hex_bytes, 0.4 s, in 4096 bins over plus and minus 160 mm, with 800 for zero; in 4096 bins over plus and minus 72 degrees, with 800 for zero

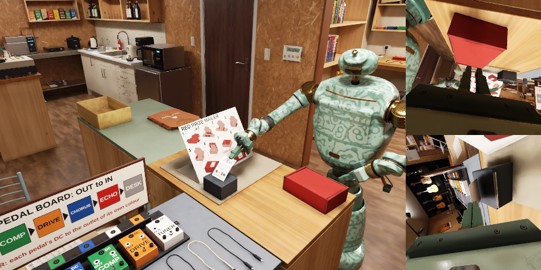R 122 649 1164, -65 47 -60, 35 88 31, 0. L 563 657 985, -42 67 61, -82 1 -58, 12. Base. Camera 814, -1 42 91, 100 2 0

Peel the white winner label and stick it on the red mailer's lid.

7FD6DD721800800800FFF800800800800800800E51800800800
